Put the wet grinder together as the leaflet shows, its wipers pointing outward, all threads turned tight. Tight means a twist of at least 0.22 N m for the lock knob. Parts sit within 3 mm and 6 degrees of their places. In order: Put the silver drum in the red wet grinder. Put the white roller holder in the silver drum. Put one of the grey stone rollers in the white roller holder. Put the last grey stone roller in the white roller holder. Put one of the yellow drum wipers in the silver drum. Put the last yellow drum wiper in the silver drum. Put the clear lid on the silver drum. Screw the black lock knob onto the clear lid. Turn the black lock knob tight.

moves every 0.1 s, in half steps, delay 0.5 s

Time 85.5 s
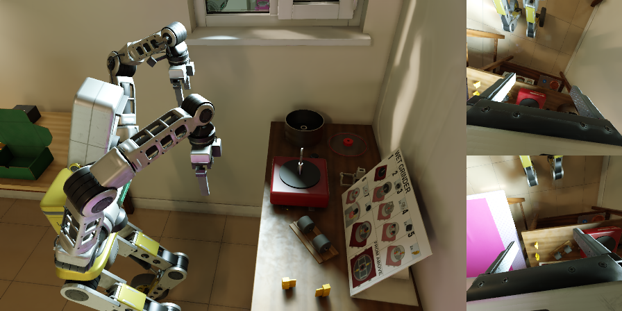C541 R468661416500600500505500600110e413625373 L445649504500600500505500600110e388629532

hold
L496516510490504496500e494524534
L489540525473510487500e482564581
L490564538458510483500e475600608
L497582540450506484500
L506596528449500494500
L516606516451494504500
L521610499455492511500
L524610482460494520500
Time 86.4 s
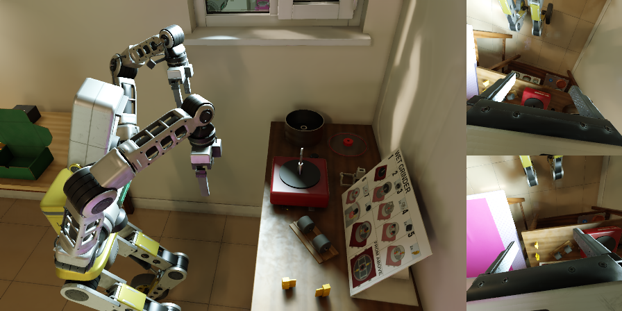C541 R468661416500600500505500600110e413625373 L443657509507598481511518598110e384641547

L523608463465496527500
L520604449469498531500e537610491
L514596438475500534500
L507588431480502534500
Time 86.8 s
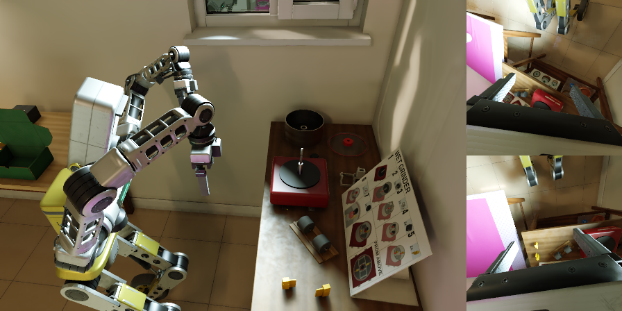C541 R468661416500600500505500600110e413625373 L446680512508584447508552585110e389677564

L501580422484506533500e533540487
L497574412486510534500
L489566404489512534500
L479560400493514533500
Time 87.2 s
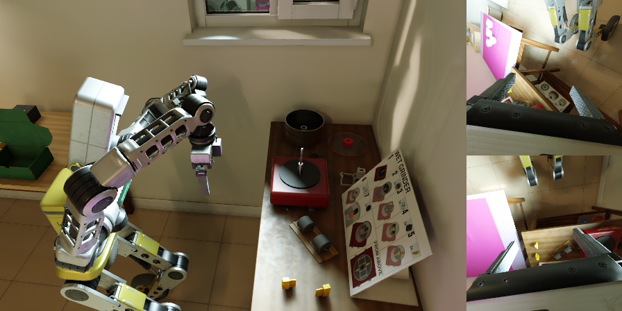C541 R469661416500600500505500600110e413625373 L450703501492569428492571570110e397701564

L472554398497516531500
L466546398501518530500
L462536405503518525500
L463528421503516520500
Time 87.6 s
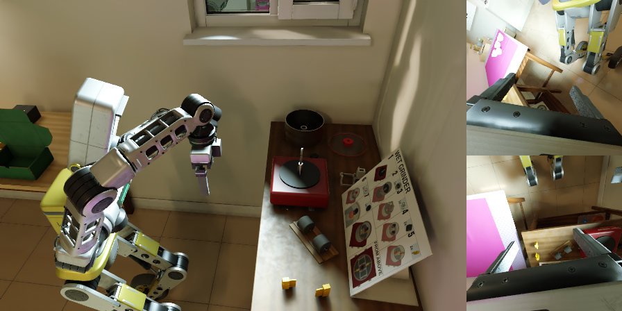C541 R469661416500600500505500600110e413625373 L449719482470556423477574563110e408715558

L473520445503510514500
L489508475501504507500
hold
hold
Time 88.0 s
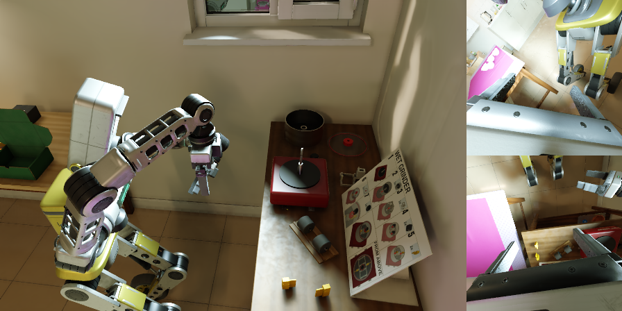C541 R469661416500600500505500600110e413625373 L443729462450548428470569566110e418726548

hold
hold
R500498500 L500498500
R500488500e500486500 L500488500e500484503
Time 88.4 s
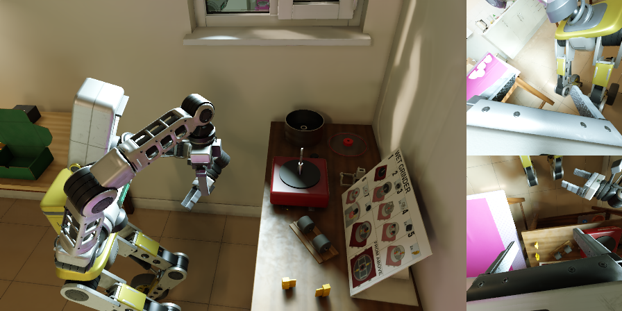C541 R468661416500600500505500600110e413625373 L438732453441544432469565569110e424733539

R500474500e500470500 L500474500e500468503
R500460500e500460500 L500462500e500460500
R500450500e501458501 L500452500e503458500
R500448500e503458503 L500448500e503456500
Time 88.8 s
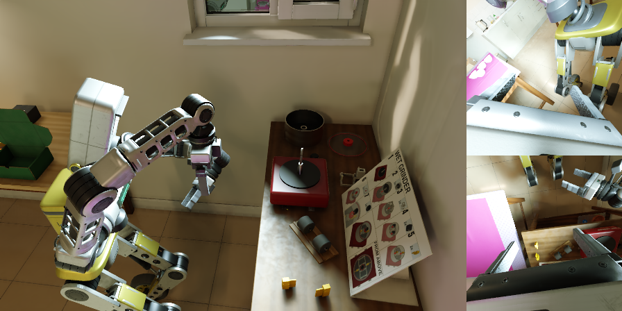C541 R468661416500600500505500600110e413625373 L438732453441544432469565569110e424733539

R500456500e500458500 L500454500e503456500
R500458500e500458500 L500458500e500458500
R500460500e500458500 L500460500e500460500
R500460500e500460500 L500460500e500460500
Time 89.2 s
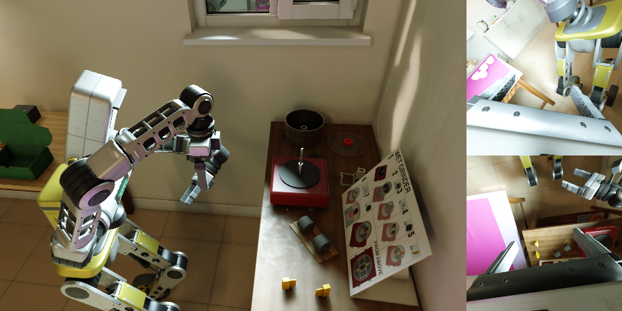C541 R469652416500600500505500600110e414617373 L438724453441544432469565569110e424725539

R500460500e500460500 L500460500e500460500
R500462500e500460500 L500462500e500460500
R500462500e500460500 L500462500e500460500
R500464500e499460499 L500466500e497462500
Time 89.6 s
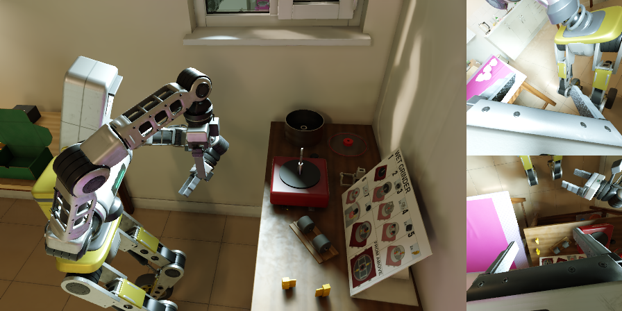C541 R468644416500600500505500600110e414611374 L438715453441544432469565569110e424717539

R500474500e499462496 L500474500e494466500
Re499478496 Le497482500
L500498500
hold
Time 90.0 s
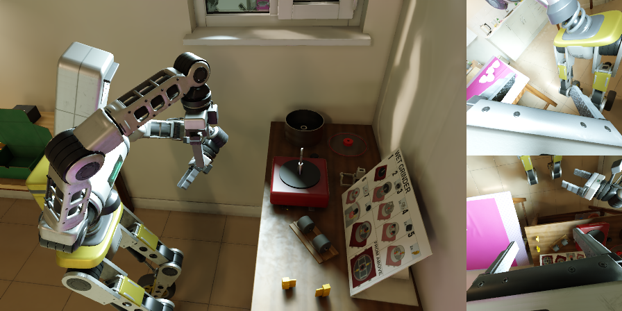C541 R468635416500600500505500600110e414602374 L438706453441544432469565569110e424709539

hold
hold
R500498500
B500500506
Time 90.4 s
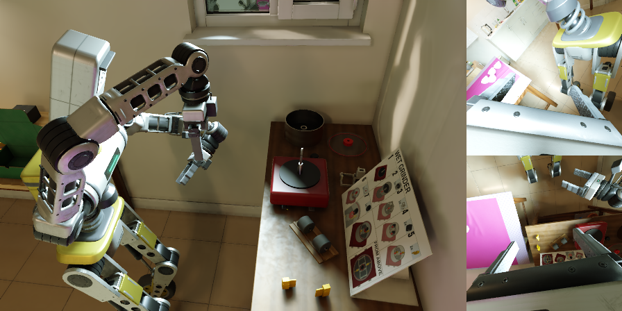C541 R468631416500600500505500600110e413594373 L438702453441544432469565569110e424702539

B500500517
B500500529
R500500503 B500500541
B500500552
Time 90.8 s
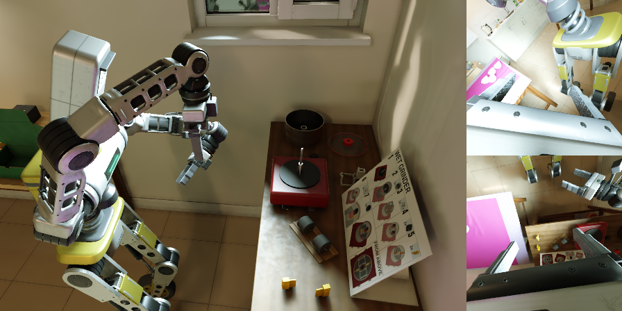C541 R468631416500600500505500600110e413594373 L438702453441544432469565569110e424702539

L499500501 B500500561
B500500567
B500500572
B500500574
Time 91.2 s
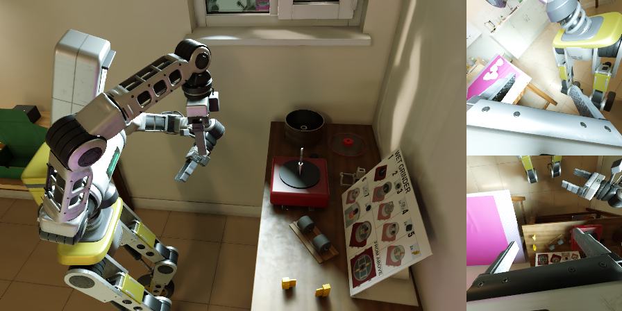C541 R470630422500600500499500600110e416594375 L437702457446544428464565567110e419702542

R500500503 B500500575
B500500573
R500500500 B500500568
L500500500 B500500562
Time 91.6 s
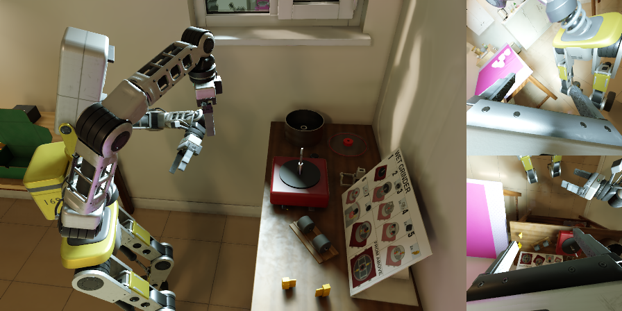C541 R470631444500600500477500597110e429594388 L431702471463544418450565558110e392702551

B500500554
B500500544
B500500533
R500500497 B500500521
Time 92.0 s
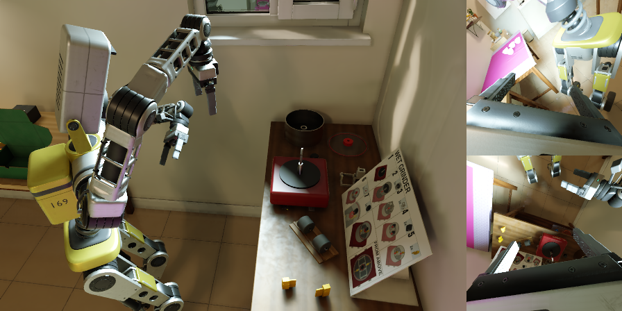C541 R466631467500600500456500590110e439595403 L421702484482544412439565545110e366702553

hold
R503498497 L501500499 B506500501
B516500499
B528500500
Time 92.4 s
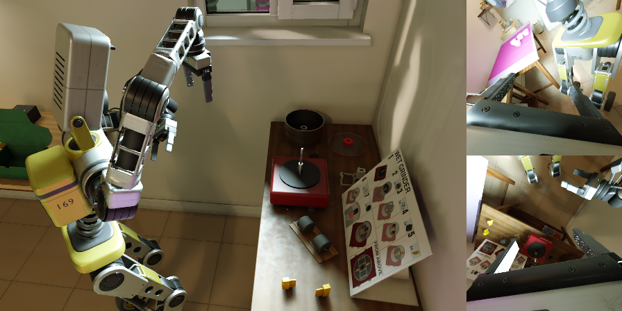C541 R461631480500600500444500583110e443595413 L414702491495544410433565536110e350702551

R504504504 B538500500
B547500500
B554500500
B560500501
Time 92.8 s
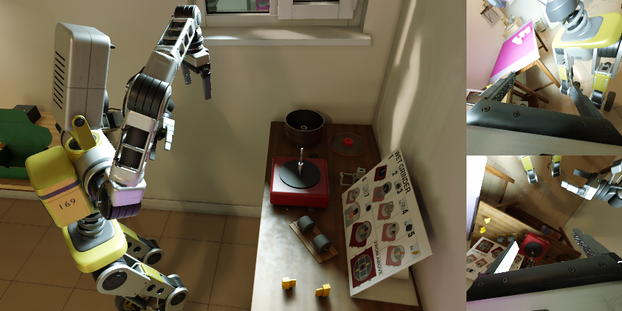C541 R461630481500600500442500582110e444594414 L414702492496544410433565535110e349702551

L501500501 B564500501
B565500500
B564500500
B561500500
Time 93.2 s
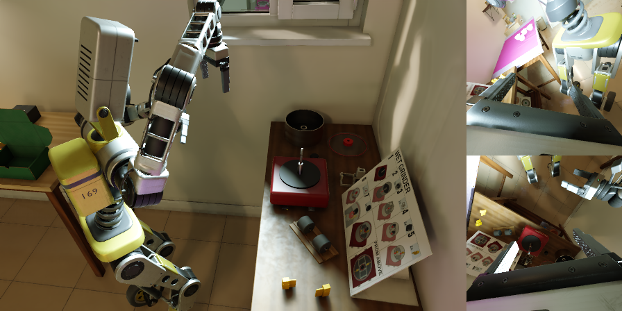C541 R479630494500600500443500582110e462594426 L432702504496544410433565535110e367702564

B557500500
B551500500
B542500500
B533500500
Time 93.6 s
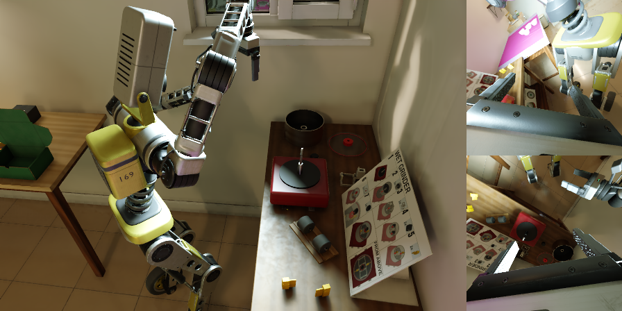C541 R499631508500600500442500582110e479595439 L453702519496544410433565535110e385702576

B522500501
B511500501
B503500497
B499500489
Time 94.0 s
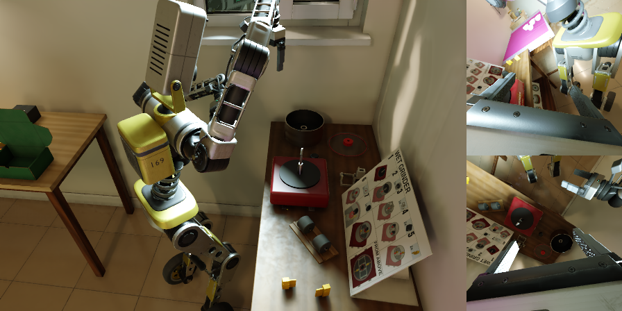C541 R521631524500600500442500582110e504595456 L474702534496544410433565535110e409702593

B499500478
B500500467
R501500499 L501500499 B501500457
L501500499 B501500449
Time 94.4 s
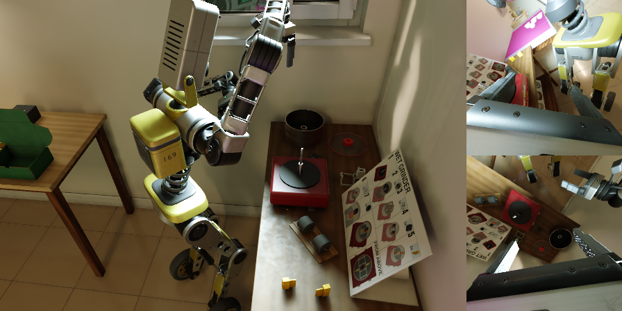C541 R526631527500600500443500582110e509595459 L479702538496544410433565535110e415702597

B500500441
B500500434
B500500429
R501500499 B500500425
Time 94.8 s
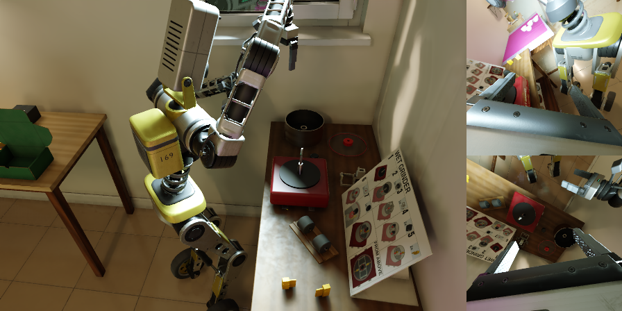C541 R529631520500600500449500586110e507595455 L483702534489544411436565540110e421702598

L500500500500502500500 B500500423
B500500422
B500500423
B500500425
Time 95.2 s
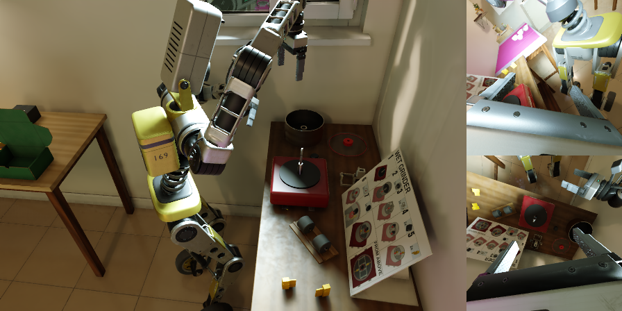C541 R535630499500600500469500595110e499594439 L493702522470544415446565553110e448702598

B500500429
B500500435
B500500441
B500500449
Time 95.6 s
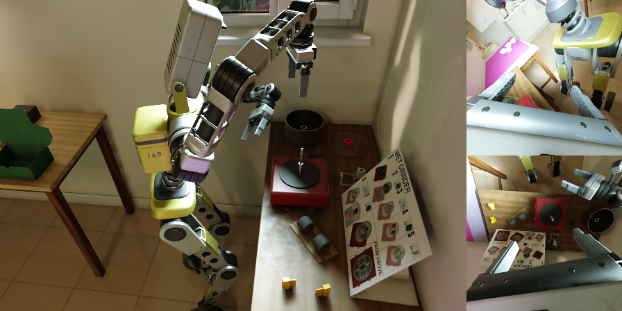C541 R536630477500600500489500599110e490595428 L500702509452544424459565564110e469702593

B500500458
B500500468
R500500503 L500500500500498500500 B500500478
B500500489
